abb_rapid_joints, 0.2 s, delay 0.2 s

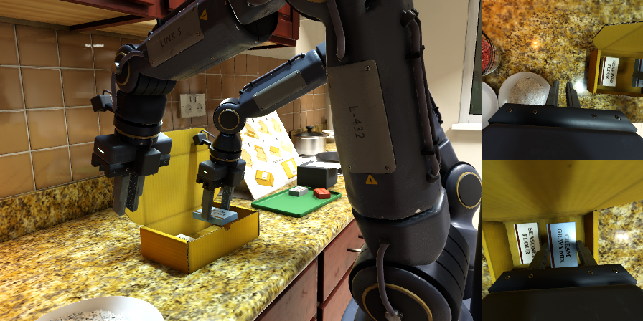R joints -53 41 -34 91 -5 50 33, 502 -19 72, 24 -2 -97, -9 -100 0, 54. L joints -3 8 2 99 -23 55 6, 483 248 162, 34 -4 -94, -10 -99 0, 13. Torso joints 499. Base. Camera 5 635 341, 54 -82 -19, -84 -54 -2
T_ROB_R: MoveAbsJ [-53.4,41.1,-34.0,90.8,-4.6,50.2,32.8], vmax, fine, tool0;
T_ROB_R: g_MoveTo 54.1;
T_ROB_L: MoveAbsJ [-3.0,8.3,2.5,99.1,-23.2,55.5,6.2], vmax, fine, tool0;
T_ROB_L: g_MoveTo 13.4;
Set_torso [498.7];
Set_base [0.0,0.0,0.0];

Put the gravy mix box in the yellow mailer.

T_ROB_R: MoveAbsJ [-51.1,45.0,-32.5,93.9,-4.1,43.1,33.2], vmax, fine, tool0;
T_ROB_R: g_MoveTo 69.1;
Set_base [0.0,-0.1,0.0];
